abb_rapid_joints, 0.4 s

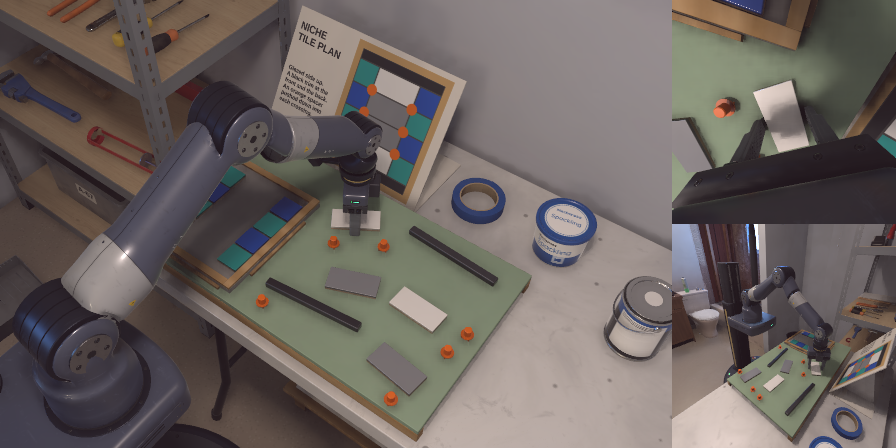R joints 7 66 55 0 59 50, 648 -76 794, 0 0 -100, 84 54 0, 60. Torso joints 491. Base. Camera -158 -632 1917, 52 39 -76, 60 -80 0
MoveAbsJ [7.4,66.4,55.1,-0.2,58.6,50.2], vmax, fine, tool0;
g_MoveTo 60.1;
Set_torso [490.8];
Set_base [0.0,0.0,0.0];

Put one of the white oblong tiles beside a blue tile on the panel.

MoveAbsJ [7.3,66.5,54.8,-0.2,58.8,50.3], vmax, fine, tool0;
g_MoveTo 38.1;
Set_base [-0.1,-0.2,0.0];
